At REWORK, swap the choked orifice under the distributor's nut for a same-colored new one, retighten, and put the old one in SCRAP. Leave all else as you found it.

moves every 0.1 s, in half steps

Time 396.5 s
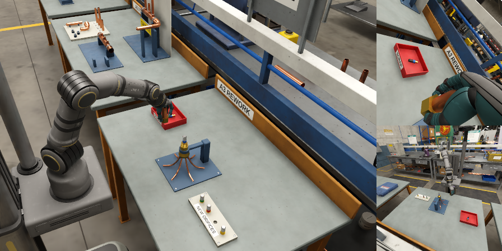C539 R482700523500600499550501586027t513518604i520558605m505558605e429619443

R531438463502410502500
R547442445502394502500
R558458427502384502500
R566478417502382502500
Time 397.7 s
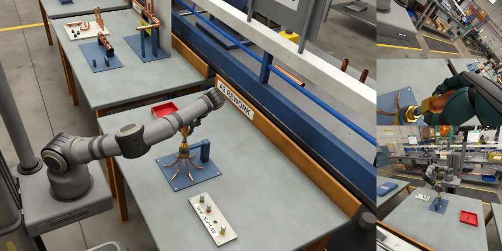C539 R504696496500600501421500561027t513518604i520558605m505558605e465656433

hold
R498500500498500500500
hold
R498502500
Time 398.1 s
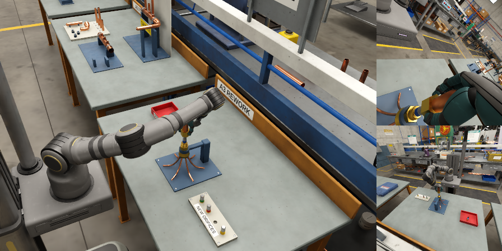C539 R504697496500600500421500561027t513518604i520558605m505558605e465656434

R500506500
R498510500
R498512500
R498512500
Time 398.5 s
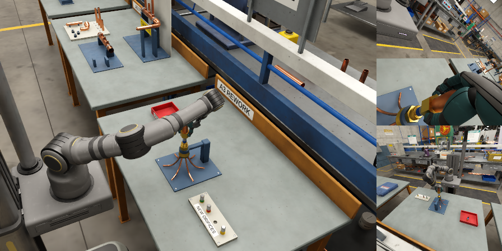C539 R503698496500600500421500561027t513518604i520558605m505558605e465656433

R498512500
R498512500
R500512500
R500512498
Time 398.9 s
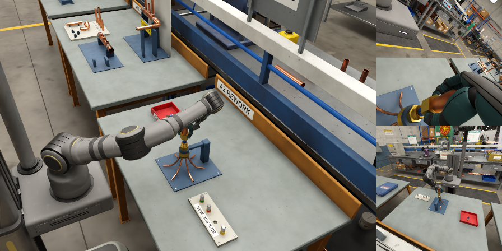C539 R503701496500600500421500561027t513518604i520558605m505558605e466657433

R500514498
R500514498
R500514500
R500512500
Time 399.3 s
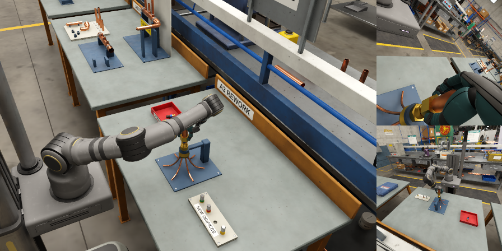C539 R503703496500600500421500561027t513518604i520558605m505558605e466658432

R500512500
R500512500
R500512500
R500512500
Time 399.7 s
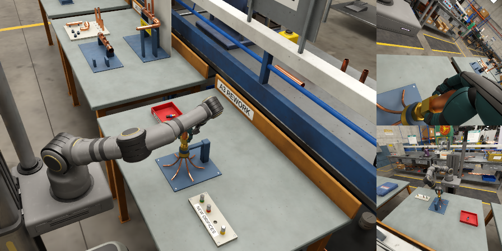C539 R503706496500600500421500561027t513518604i520558605m505558605e466658432

R500512500
R500514498
R500512498
hold
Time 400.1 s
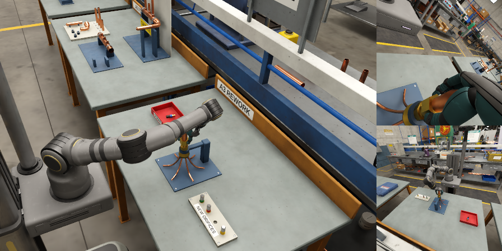C539 R503708496500600500421500561027t513518604i520558605m505558605e466659432

R500498500
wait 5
R502500500500502500500
R502500498500516500500
R502500498500536500500
